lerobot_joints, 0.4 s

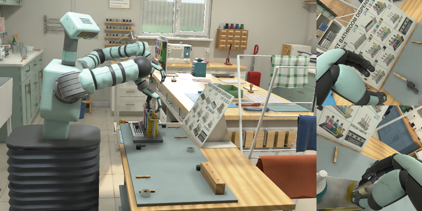R joints 114 12 -89 86 119 -121 172, 450 94 166, 1 0 -100, 82 -57 1, 30, tips 16 17 105, 20 57 105, 5 61 106. L joints 67 91 -40 110 114 -79 43, 499 318 274, 1 -1 -100, -94 34 -1, 41, tips 13 -13 104, 20 -66 106, 6 -66 105. Torso joints 248. Base. Camera 156 -1682 631, 17 96 -24, 99 -17 5
{"right_j1.pos": 114.3, "right_j2.pos": 11.9, "right_j3.pos": -88.9, "right_j4.pos": 85.8, "right_j5.pos": 118.8, "right_j6.pos": -120.8, "right_j7.pos": 171.7, "right_grip.pos": 37, "right_thumb_x.pos": 16.3, "right_thumb_y.pos": 16.5, "right_thumb_z.pos": 104.6, "right_index_x.pos": 20.4, "right_index_y.pos": 57.5, "right_index_z.pos": 105.0, "right_middle_x.pos": 5.1, "right_middle_y.pos": 60.7, "right_middle_z.pos": 105.6, "left_j1.pos": 66.6, "left_j2.pos": 91.0, "left_j3.pos": -39.9, "left_j4.pos": 110.3, "left_j5.pos": 113.6, "left_j6.pos": -78.9, "left_j7.pos": 42.9, "left_grip.pos": 50, "left_thumb_x.pos": 12.8, "left_thumb_y.pos": -12.6, "left_thumb_z.pos": 104.4, "left_index_x.pos": 19.9, "left_index_y.pos": -66.0, "left_index_z.pos": 105.9, "left_middle_x.pos": 5.7, "left_middle_y.pos": -65.6, "left_middle_z.pos": 105.4, "t1.pos": 248.3, "forward.pos": 0.0, "left.pos": 0.0, "turn_left.pos": 0.0}

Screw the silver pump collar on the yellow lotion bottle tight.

{"right_j1.pos": 114.3, "right_j2.pos": 11.8, "right_j3.pos": -88.9, "right_j4.pos": 85.7, "right_j5.pos": 119.0, "right_j6.pos": -120.8, "right_j7.pos": 171.6, "right_grip.pos": 67, "right_thumb_x.pos": 13.7, "right_thumb_y.pos": 5.0, "right_thumb_z.pos": 104.6, "right_index_x.pos": 19.5, "right_index_y.pos": 73.4, "right_index_z.pos": 105.0, "right_middle_x.pos": 5.1, "right_middle_y.pos": 71.6, "right_middle_z.pos": 105.6, "left_j1.pos": 66.6, "left_j2.pos": 91.0, "left_j3.pos": -39.9, "left_j4.pos": 110.2, "left_j5.pos": 113.6, "left_j6.pos": -78.9, "left_j7.pos": 42.8, "left_grip.pos": 50, "left_thumb_x.pos": 12.7, "left_thumb_y.pos": -12.7, "left_thumb_z.pos": 104.5, "left_index_x.pos": 19.9, "left_index_y.pos": -66.0, "left_index_z.pos": 105.8, "left_middle_x.pos": 5.7, "left_middle_y.pos": -65.6, "left_middle_z.pos": 105.4, "t1.pos": 248.3, "forward.pos": 0.0, "left.pos": -0.1, "turn_left.pos": 0.0}
